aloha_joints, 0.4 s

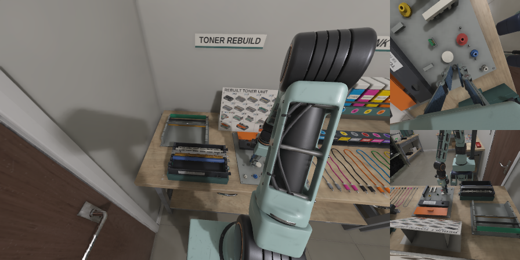R joints 8 31 -15 120 16 31 -110, 416 -148 923, -1 0 -100, -97 26 1, 17. Torso joints 422. Base. Camera 2 142 1562, 71 6 -70, 8 -100 0
[0.136, 0.547, -0.269, 2.094, 0.273, 0.539, -1.917, 0.13, 0.422, 0.000, 0.000, 0.000]

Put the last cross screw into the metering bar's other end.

[0.157, 0.554, -0.252, 2.099, 0.287, 0.522, -1.936, 0.05, 0.422, 0.000, 0.000, 0.000]
